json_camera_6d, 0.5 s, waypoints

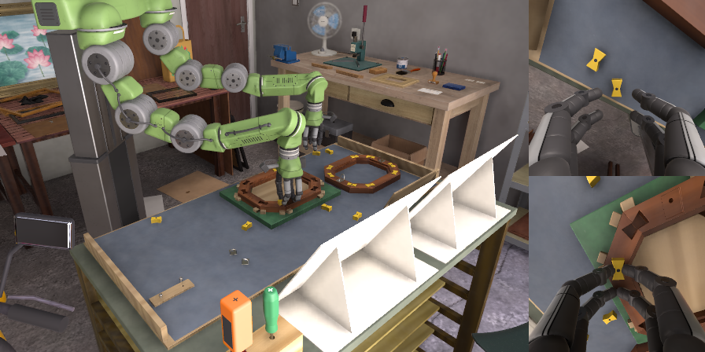R 76 71 1353, 2 89 46, -31 -44 85, 7, tips 18 -9 146, 18 14 146, -18 6 144, -18 -7 144. L 197 -129 1754, 2 89 46, -36 44 -82, 41, tips 18 29 147, 18 -29 146, -18 -29 147, -18 28 147. Base. Camera 1633, -2 -89 -46
{"right": {"position": [0.076, 0.071, 1.353], "rotation": [-0.951, 0.159, -0.264, -0.308, -0.436, 0.846], "gripper": 0.007, "thumb": [0.018, -0.009, 0.146], "index": [0.018, 0.014, 0.146], "middle": [-0.018, 0.006, 0.144], "ring": [-0.018, -0.007, 0.144]}, "left": {"position": [0.197, -0.129, 1.754], "rotation": [0.932, 0.154, -0.329, -0.363, 0.438, -0.823], "gripper": 0.041, "thumb": [0.018, 0.029, 0.147], "index": [0.018, -0.029, 0.146], "middle": [-0.018, -0.029, 0.147], "ring": [-0.018, 0.028, 0.147]}, "base": [0.000, 0.000, 0.000]}

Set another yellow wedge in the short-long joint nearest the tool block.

{"right": {"position": [0.076, 0.068, 1.350], "rotation": [-0.949, 0.162, -0.272, -0.316, -0.435, 0.843], "gripper": 0.018, "thumb": [0.018, -0.016, 0.147], "index": [0.018, 0.020, 0.147], "middle": [-0.018, 0.011, 0.144], "ring": [-0.018, -0.011, 0.144]}, "left": {"position": [0.198, -0.129, 1.754], "rotation": [0.932, 0.155, -0.328, -0.363, 0.438, -0.822], "gripper": 0.041, "thumb": [0.018, 0.029, 0.147], "index": [0.018, -0.029, 0.146], "middle": [-0.018, -0.029, 0.147], "ring": [-0.018, 0.028, 0.147]}, "base": [0.000, 0.000, 0.000]}
